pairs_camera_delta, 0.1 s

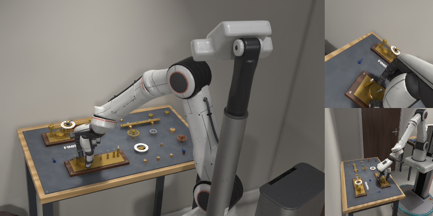R -305 199 1700, -9 87 48, -50 -46 73, 25, tips 21 33 177, 21 97 178, 9 64 89, -14 61 79, -31 59 72. Base. Camera 1067, 8 -87 -49

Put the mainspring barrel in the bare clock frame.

position x=+0 y=-1 z=+0 grip=-15 thumb thumb_x=+1 thumb_y=+10 thumb_z=-2 index index_x=+1 index_y=-9 index_z=-1 middle middle_x=+0 middle_y=+0 middle_z=+0 ring ring_x=+0 ring_y=+0 ring_z=+0 little little_x=+1 little_y=+0 little_z=+0 | base forward=+0 left=+0 turn_left=+0.0
